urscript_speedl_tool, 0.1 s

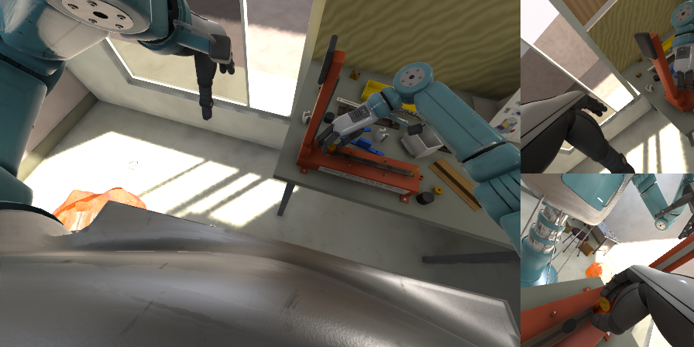R 208 477 315, -15 99 -3, -97 -15 -21, 34, tips 15 22 124, 23 70 126, 7 71 125. L -77 254 293, 0 100 0, -24 0 -97, 96, tips 15 12 123, 21 -106 124, 4 -106 125. Base. Camera 1360, 0 90 43, 100 0 0

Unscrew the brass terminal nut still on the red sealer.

speedl(in_tool([-0.004, -0.008, 0.004, 0.02, -0.30, 1.80]), a=5) # right
rq_move(167) # right
set_thumb([0.000, 0.000, 0.000]) # right
set_index([0.000, 0.000, 0.000]) # right
set_middle([0.000, 0.000, 0.000]) # right
speedl(in_tool([0.000, 0.000, 0.000, 0.00, 0.00, 0.00]), a=5) # left
rq_move(0) # left
set_thumb([0.000, 0.000, 0.000]) # left
set_index([0.000, 0.000, 0.000]) # left
set_middle([0.000, 0.000, 0.000]) # left
set_base([0.000, 0.000, 0.00])
